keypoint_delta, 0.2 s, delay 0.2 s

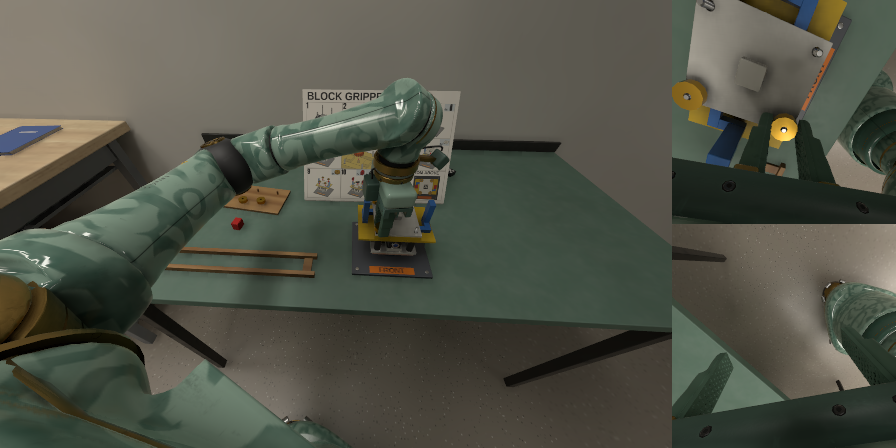R 438 248 -9, 0 100 1, -52 1 -85, 110. L 92 326 313, -1 100 0, 9 0 -100, 24. Base. Head 29 46. Camera 445, 0 72 70, 100 0 0

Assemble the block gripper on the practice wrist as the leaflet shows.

R500500500 L499500500502501484502501514 B500500500 E500500
